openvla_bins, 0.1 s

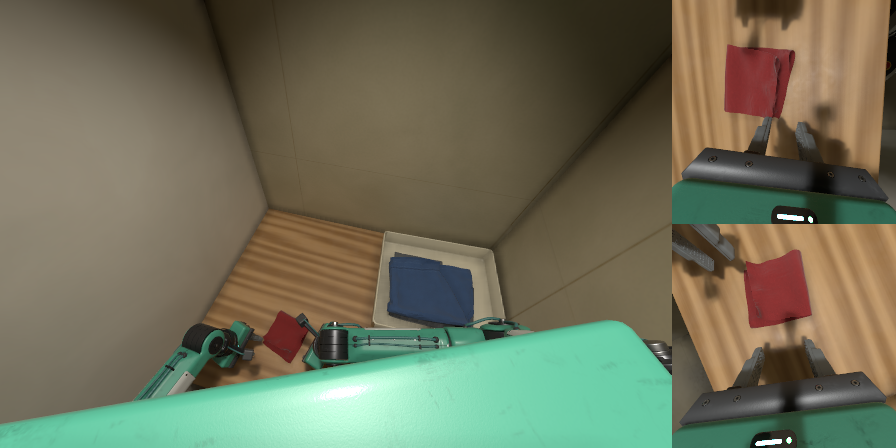R -70 374 766, -32 43 84, 49 -69 54, 60. L -255 378 786, 32 45 83, -46 84 -29, 36. Base. Head -9 52. Camera 905, 0 -62 -79

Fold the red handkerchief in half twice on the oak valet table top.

128 128 128 128 128 128 138 129 126 130 126 127 129 75 128 128 128 128 128
